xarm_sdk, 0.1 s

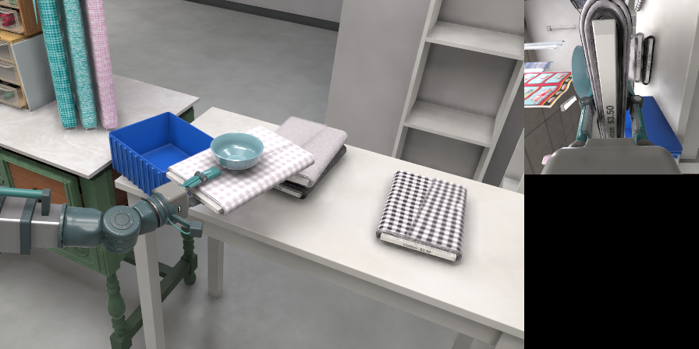R 573 -479 163, 94 -33 2, 2 0 -100, 34. Base. Camera -164 -910 776, 76 33 -57, 43 -90 6
arm.set_servo_cartesian([572.6, -479.4, 163.4, -88.7, 0.3, -109.2])
arm.set_gripper_position(304)
base.move(0.0, 0.0, 0.0)

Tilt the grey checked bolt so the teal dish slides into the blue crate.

arm.set_servo_cartesian([571.9, -478.9, 165.9, -87.6, 0.3, -109.1])
arm.set_gripper_position(0)
base.move(0.0, 59.9, 0.0)
